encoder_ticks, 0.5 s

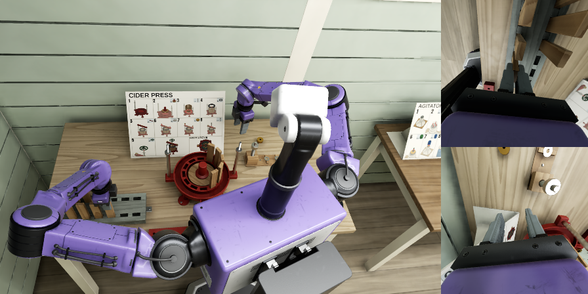R joints 107 37 50 80 89 76 102, 580 -259 164, 0 0 -100, -100 0 0, 45. L joints 124 62 28 109 -66 -65 -55, 448 354 122, 0 0 -100, 94 -33 0, 11. Torso joints 802. Base. Camera -198 320 1198, 53 -34 -78, -43 -90 9
3262,2470,2616,2957,3058,2909,3212,45,3455,2750,2363,3285,1292,1307,1424,11,802,0,0,2048

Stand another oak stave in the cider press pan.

3260,2469,2616,2954,3059,2909,3210,45,3542,2719,2377,3297,1396,1220,1452,0,802,0,0,2048
